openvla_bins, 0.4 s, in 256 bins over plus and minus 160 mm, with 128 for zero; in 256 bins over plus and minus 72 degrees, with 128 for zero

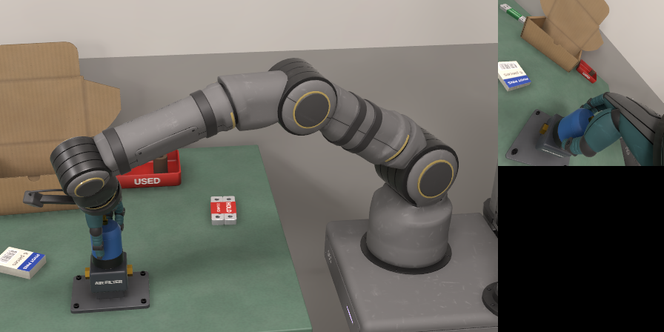R -215 114 1259, -2 87 48, 18 -47 86, 40, tips 15 12 105, 19 65 105, 5 64 106. Base. Camera 808, 1 -88 -48

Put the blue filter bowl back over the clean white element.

128 128 128 129 70 96 162 128 122 128 128 134 128 128 133 128 128 128 128
